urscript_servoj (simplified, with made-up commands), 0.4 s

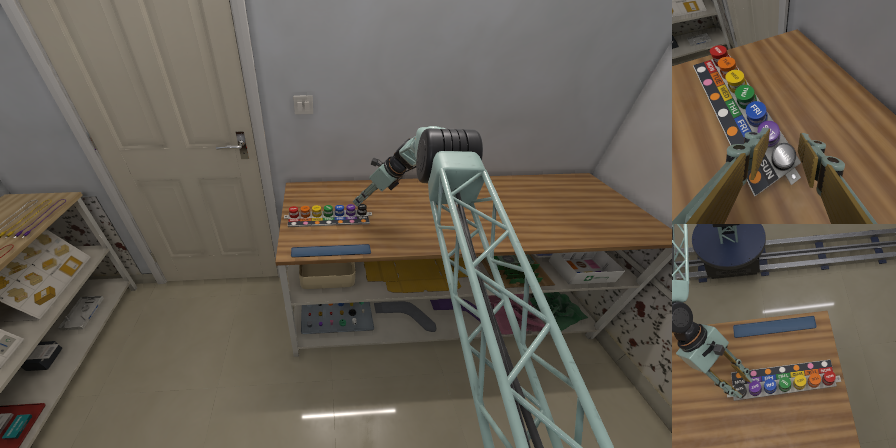R joints 7 76 44 41 47 -83, 1218 12 96, 37 44 -82, 77 -64 0, 50. Torso joints 208. Camera 66 204 870, 78 -5 -62, -6 -100 0
servoj([0.1274, 1.3279, 0.7674, 0.7210, 0.8214, -1.4437])
rq_move(183)
set_torso([0.208])

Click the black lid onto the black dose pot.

servoj([0.0443, 1.2982, 0.8137, 0.7154, 0.7645, -1.3801])
